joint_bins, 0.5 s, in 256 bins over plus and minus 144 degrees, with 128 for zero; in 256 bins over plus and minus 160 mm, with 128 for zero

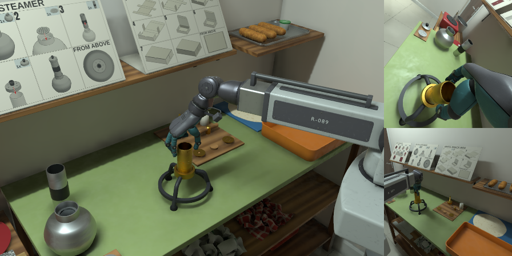R joints -8 89 59 20 -66 -50, 633 139 983, -3 -15 -99, 61 78 -13, 59, tips 15 10 122, 23 84 123, 6 85 123, -8 31 78, -18 32 71. Torso joints 706. Base. Camera 21 998 1709, 48 -71 -52, -82 -58 3

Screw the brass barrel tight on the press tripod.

129 128 135 131 125 121 163 128 128 128 128 128 128 128 128 128 128 128 128 128 128 128 128 128 128 128
